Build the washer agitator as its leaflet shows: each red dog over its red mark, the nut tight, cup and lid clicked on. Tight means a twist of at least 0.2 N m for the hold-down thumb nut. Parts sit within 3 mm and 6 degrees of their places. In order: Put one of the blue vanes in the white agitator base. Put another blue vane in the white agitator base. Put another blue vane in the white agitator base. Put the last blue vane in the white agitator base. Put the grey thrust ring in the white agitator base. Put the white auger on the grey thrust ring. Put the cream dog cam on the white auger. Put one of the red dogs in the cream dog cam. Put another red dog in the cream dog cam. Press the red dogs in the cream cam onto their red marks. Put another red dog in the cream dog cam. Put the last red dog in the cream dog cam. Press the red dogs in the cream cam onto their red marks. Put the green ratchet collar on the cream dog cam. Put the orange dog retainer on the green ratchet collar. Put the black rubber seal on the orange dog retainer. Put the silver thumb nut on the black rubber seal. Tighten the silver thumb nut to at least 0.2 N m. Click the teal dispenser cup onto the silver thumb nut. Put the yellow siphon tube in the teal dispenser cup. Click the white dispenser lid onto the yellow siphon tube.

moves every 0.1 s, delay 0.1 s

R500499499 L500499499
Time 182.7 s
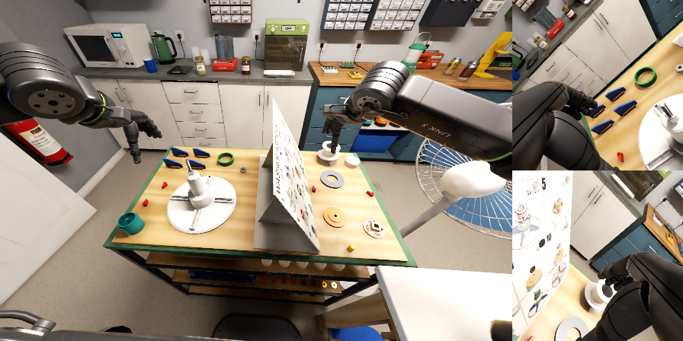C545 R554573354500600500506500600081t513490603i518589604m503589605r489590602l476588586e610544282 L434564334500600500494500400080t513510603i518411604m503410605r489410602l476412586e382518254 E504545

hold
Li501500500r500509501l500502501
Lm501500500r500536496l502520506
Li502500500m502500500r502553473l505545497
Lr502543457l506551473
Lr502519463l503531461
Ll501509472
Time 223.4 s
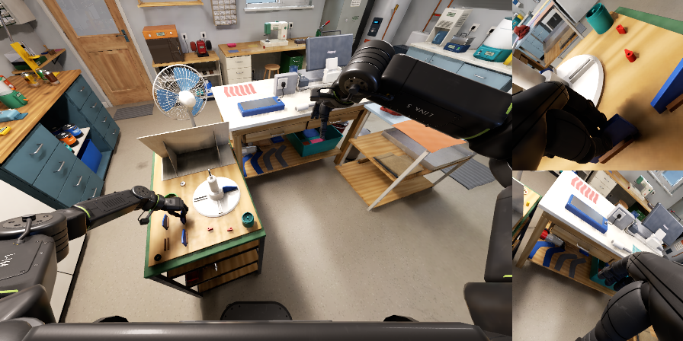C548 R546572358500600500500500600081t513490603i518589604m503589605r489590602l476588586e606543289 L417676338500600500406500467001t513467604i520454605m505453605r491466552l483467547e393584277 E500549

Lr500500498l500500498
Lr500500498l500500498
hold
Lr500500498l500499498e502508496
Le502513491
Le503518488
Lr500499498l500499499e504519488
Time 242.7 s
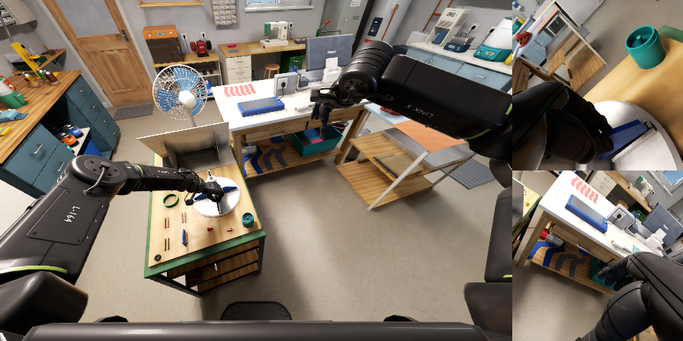C548 R546572358500600500500500600081t513490603i518589604m503589605r489590602l476588586e606543289 L455669354500600500406500466001t513469605i520456605m505455605r491464547l482465543e416570302 E500549

L501501499499494502500e501501500
L501505499499495501500
L500510499
L500511499
L500510499e504515497
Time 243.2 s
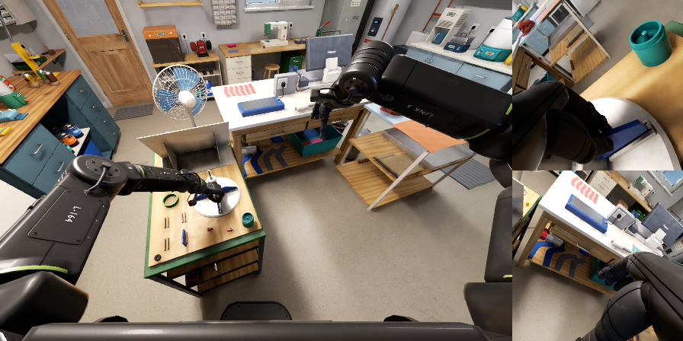C548 R546572358500600500500500600081t513490603i518589604m503589605r489590602l476588586e606543289 L456672354498600498408498460001t513469605i520456605m505455605r491464547l482465543e417572301 E500549

Lt503482493e503511498
hold
hold
hold
hold
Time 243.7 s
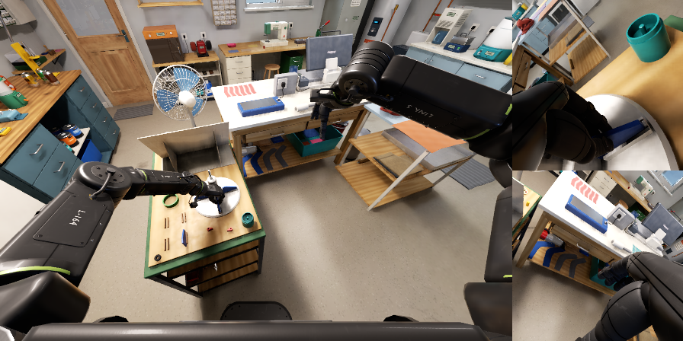C548 R546572358500600500500500600081t513490603i518589604m503589605r489590602l476588586e606543289 L456674354498600499408498460001t513469605i520456605m505455605r491464547l482465543e417574301 E500549

Lt501491497i498506497m500504498
Lt501500500i500501500m500501500
Lt500501500i500499500m500499500
Lt500501500i500498500m500498500
Lt500501500i500498500m500497500
Lt500502500i500497500m500497500
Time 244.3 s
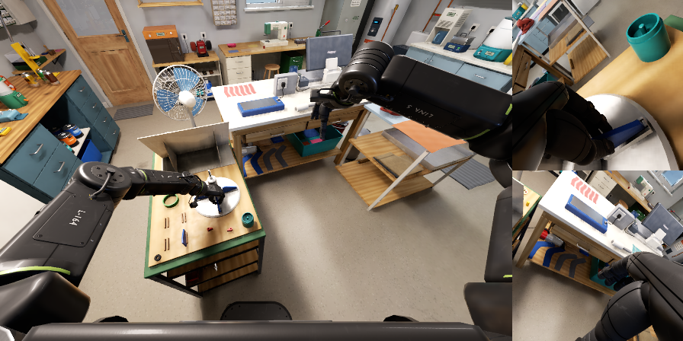C548 R546572358500600500500500600081t513490603i518589604m503589605r489590602l476588586e606543289 L456674354498600499408498460005t513472605i520454605m505453605r491464547l482465543e417574301 E500549

Lt500506500i500492500m500493500r500500502l500500502
Lt500504500i500492500r500501503l500501503
Lr500502506l500502505
hold
Lr500500503l500500502
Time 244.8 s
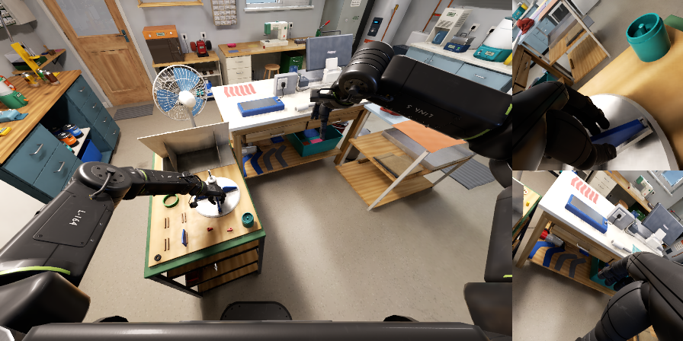C548 R546572358500600500500500600081t513490603i518589604m503589605r489590602l476588586e606543289 L456674354498600499408498460018t513476605i520445606m505446605r492466553l482467548e417574301 E500549

Lr500500502l501500501
Lr500500502l501500501
hold
L500498499l500500501
L500495499l500500501
L500488499e495493500
L500478499e490485500
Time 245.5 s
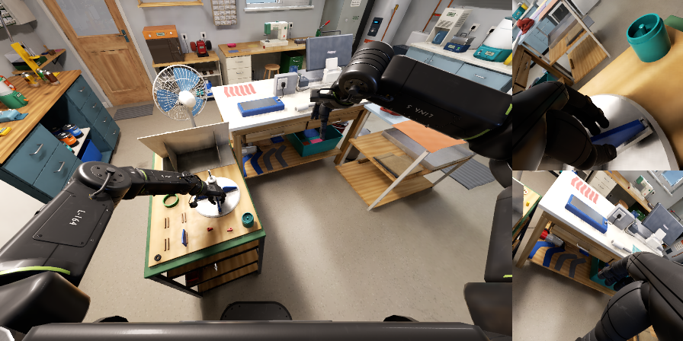C548 R546572358500600500500500600081t513490603i518589604m503589605r489590602l476588586e606543289 L456673354498600499408498460018t513476605i520445606m505446605r492466555l482467550e416573301 E500549

L499475499e489484500
L500481499e493489500
hold
hold
hold
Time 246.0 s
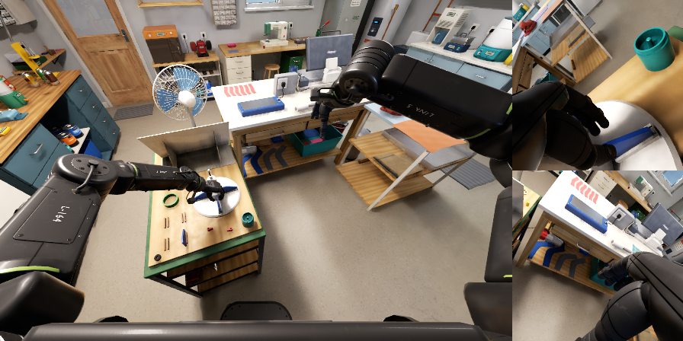C548 R546572358500600500500500600081t513490603i518589604m503589605r489590602l476588586e606543289 L456666354498600498408498460018t513476605i520445606m505446605r492466555l482467550e413568301 E500549

hold
L513497495500494500500t500501499i500499500m500498500
L526495490500487500500t500503499i500497500m500497500
L537494486500482500500
L540493485500480500500t500502500
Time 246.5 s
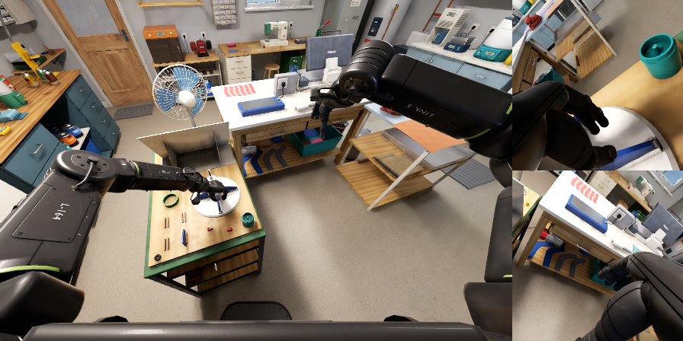C548 R546572358500600500500500600081t513490603i518589604m503589605r489590602l476588586e607543289 L462665352499600498413498450023t513478604i520443606m505443605r492466555l482467550e415565302 E500549

L541493485500480500500
L540493485500480500500
L540493485501480500500
L540493485501479500500
L540494484501479500500e530496509
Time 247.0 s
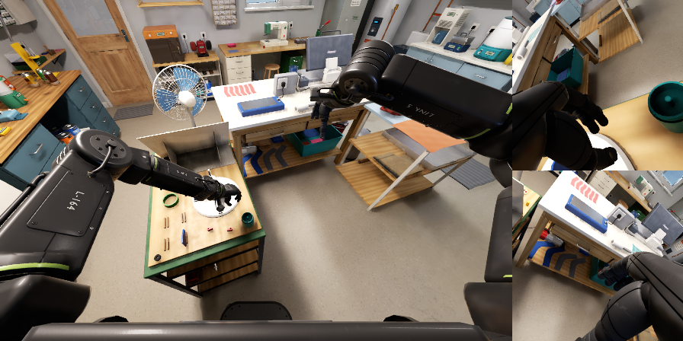C548 R546572358500600500500500600081t513490603i518589604m503589605r489590602l476588586e606543289 L479662346500600499431499428024t513479604i520442606m505443605r492466555l482467550e426558308 E500549

L537494484500480500500e524502506
L527496488500486500500
hold
L505499496
hold
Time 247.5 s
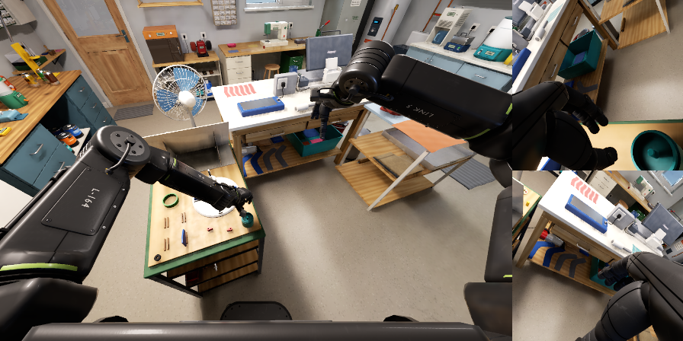C548 R546572358500600500500500600081t513490603i518589604m503589605r489590602l476588586e606543289 L489661343500600499445499416024t513479604i520442606m505443605r492466555l482467550e432558309 E500549

hold
hold
B500502501
B499509505
B498519511
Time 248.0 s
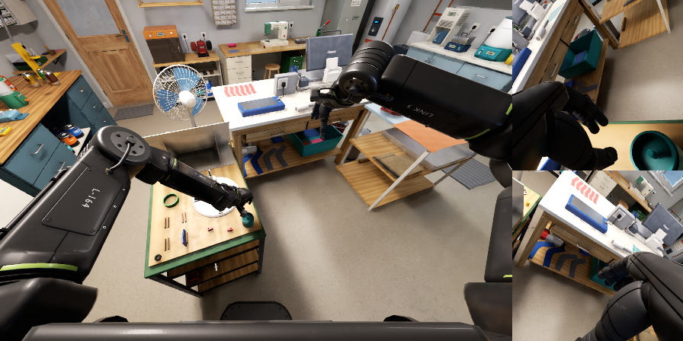C548 R546572358500600500500500600081t513490603i518589604m503589605r489590602l476588586e605543289 L488661343499600499445499416024t513479604i520442606m505443605r492466555l482467550e430558309 E500549

B497530517
B496539523
B495547527
B495553531
B494558533
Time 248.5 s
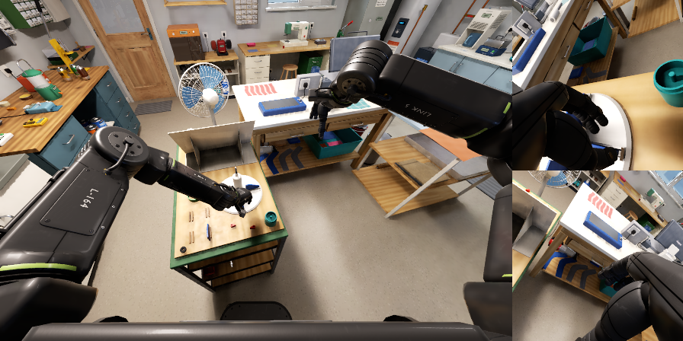C549 R545572357500600500500500600081t513490603i518589604m503589605r489590602l476588586e606542289 L489661342500600499445499416024t513479604i520442606m505443605r492466555l482467550e431558309 E500549

B493561535
B493562537
B493562537
B493561536
B493558534
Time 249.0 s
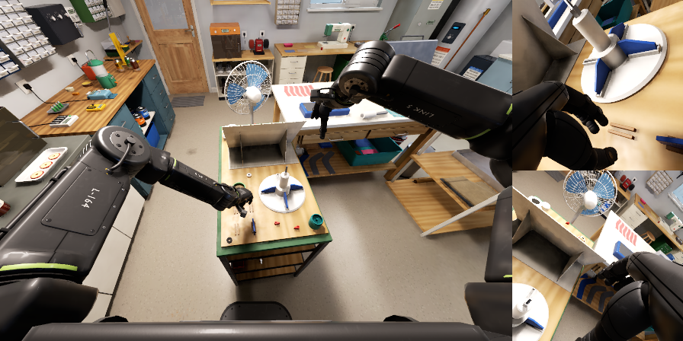C549 R546572357500600500500500600081t513490603i518589604m503589605r489590602l476588586e607543289 L489661342500600499445499416024t513479604i520442606m505443605r492466555l482467550e432558309 E500549

B494553531
B495547526
B496539522
B497529517
B499519512
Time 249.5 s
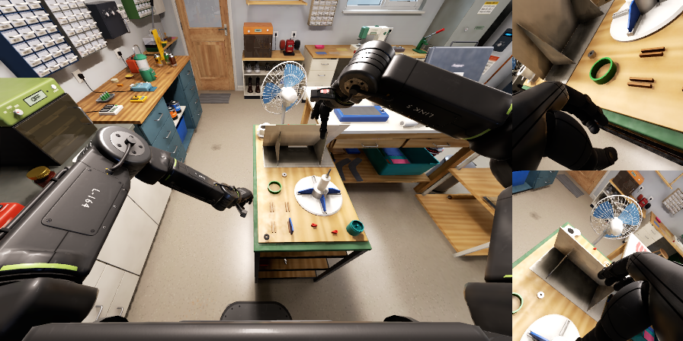C548 R547572358500600500500500600081t513490603i518589604m503589605r489590602l476588586e610543289 L490661343500600499445499416024t513479604i520442606m505443605r492466555l482467550e435558310 E500549

B500509506
B500504499
B501505492
B503509485
B505514479
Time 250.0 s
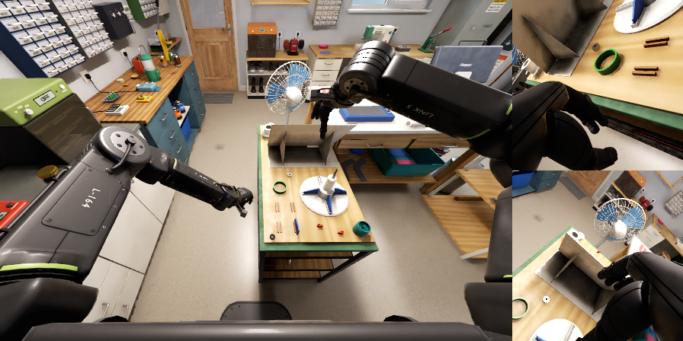C548 R546572358500600500500500600081t513490603i518589604m503589605r489590602l476588586e605543290 L488661343500600499445499416024t513479604i520442606m505443605r492466555l482467550e430558309 E500549

B507519472
B508524466
B509528460
B511532454
B513535448
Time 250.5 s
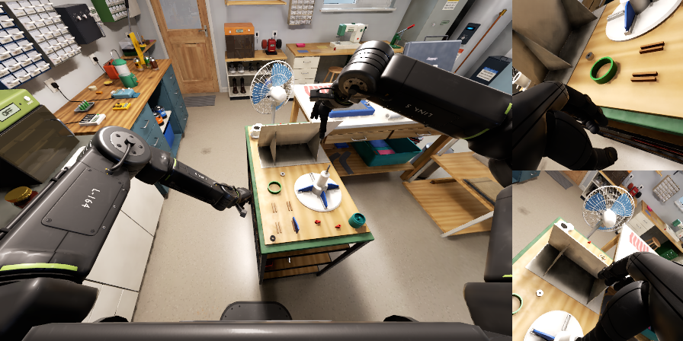C548 R546572358500600500500500600081t513490603i518589604m503589605r489590602l476588586e606543290 L489661343500600499445499416024t513479604i520442606m505443605r492466555l482467550e432558309 E500549

B514539443
B516542438
B517545434
B518548430
B519550426
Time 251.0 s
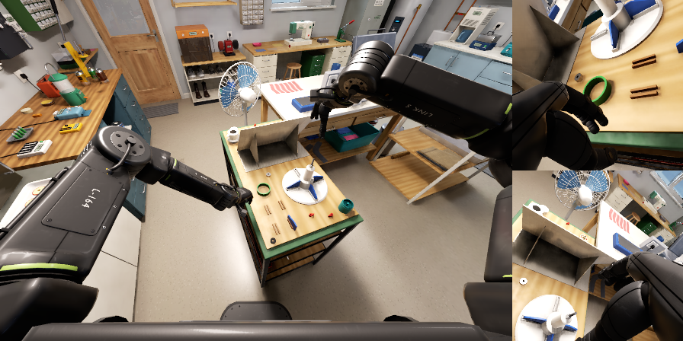C548 R546572358500600500500500600081t513490603i518589604m503589605r489590602l476588586e606543290 L489661343500600499445499416024t513479604i520442606m505443605r492466555l482467550e432558309 E500549

B520552423
B521554421
B521555419
B522556417
B522556416
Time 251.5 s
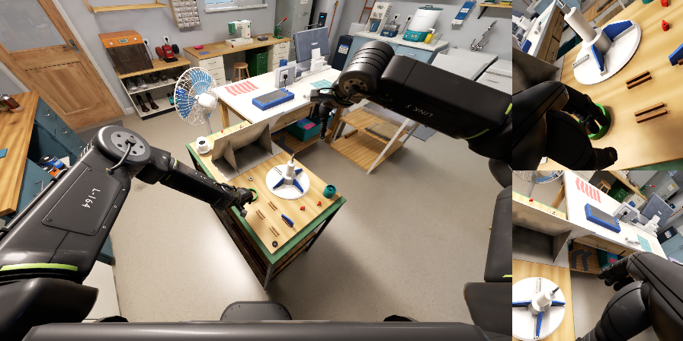C548 R546572358500600500500500600081t513490603i518589604m503589605r489590602l476588586e607543292 L489661343500600499445499416024t513479604i520442606m505443605r492466555l482467550e432558306 E500549

B522556416
B522556417
B522556418
B521555419
B521554421
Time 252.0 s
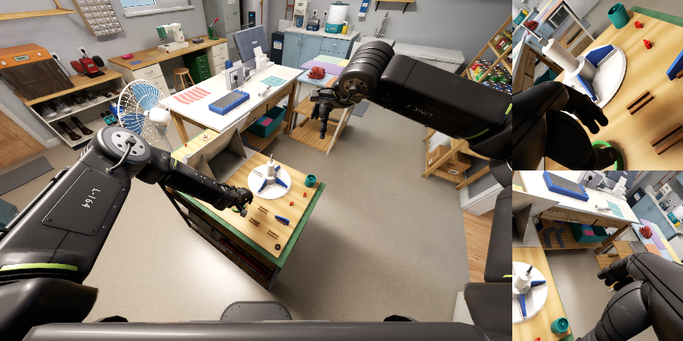C548 R546572358500600500500500600081t513490603i518589604m503589605r489590602l476588586e606543290 L489661343500600499445499416024t513479604i520442606m505443605r492466555l482467550e432558309 E500549

B520552423
B519550426
B518548430
B517545434
B515542438
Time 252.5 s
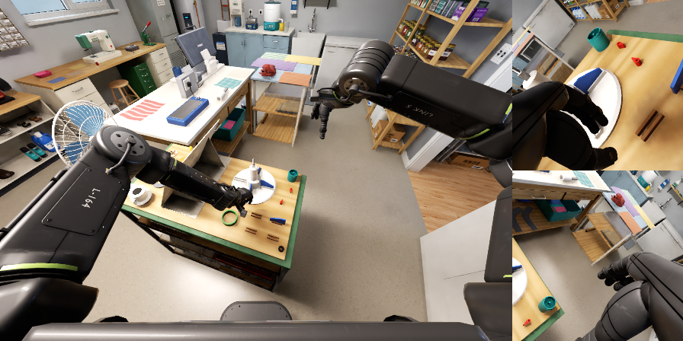C548 R546572358500600500500500600081t513490603i518589604m503589605r489590602l476588586e607543289 L489661343500600499445499416024t513479604i520442606m505443605r492466555l482467550e432558309 E500549

B514539443
B513535449
B511531454
B510528460
B508524466
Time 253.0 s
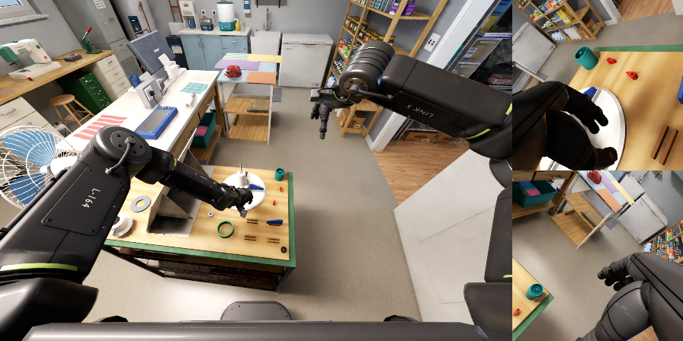C548 R546572358500600500500500600081t513490603i518589604m503589605r489590602l476588586e606543289 L489661343500600499445499416024t513479604i520442606m505443605r492466555l482467550e432558309 E500549

B506519472
B505514479
B503510486
B501505492
hold
